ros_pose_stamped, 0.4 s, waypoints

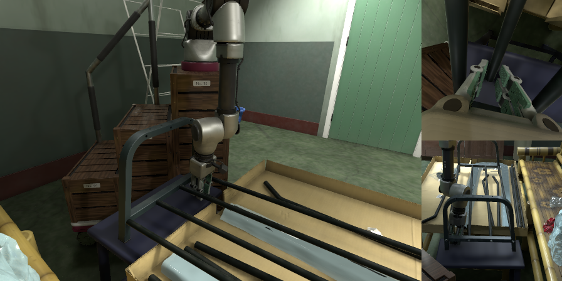R 220 -520 28, -6 18 -98, -71 -70 -8, 27. Camera 151 -1261 506, 13 93 -36, 99 -13 2
pose: {position: {x: 0.2197, y: -0.5204, z: 0.0279}, orientation: {x: -0.919, y: 0.384, z: 0.063, w: 0.070}}
gripper: {position: 0.0265}

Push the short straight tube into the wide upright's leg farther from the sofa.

pose: {position: {x: 0.2193, y: -0.5209, z: 0.0274}, orientation: {x: -0.919, y: 0.383, z: 0.063, w: 0.070}}
gripper: {position: 0.0000}
